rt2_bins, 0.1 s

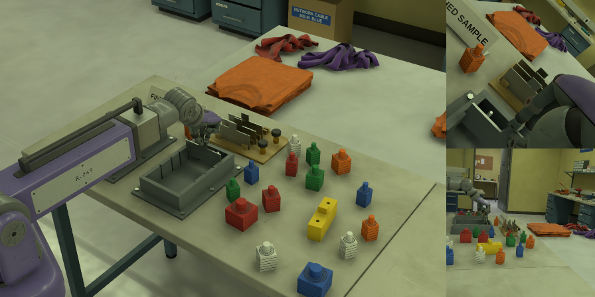R 654 243 103, 5 4 -100, 85 53 6, 0, tips 16 42 121, 23 58 122, 6 55 122, -8 28 64, -17 31 56. Base. Camera 2 -1077 1115, 39 72 -58, 87 -50 -3

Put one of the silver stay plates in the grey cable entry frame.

0 128 128 123 128 128 128 255 128 128 128 128 128 128 128 128 128 128 128 128 128 128 128 128 128 128
